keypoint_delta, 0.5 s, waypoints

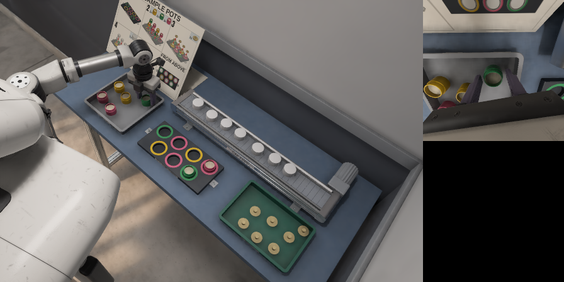R -176 973 856, 0 100 -1, 88 0 -47, 51. Base. Camera 1004, 6 82 57, 100 -8 0

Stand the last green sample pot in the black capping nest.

R500500500519500490480500511
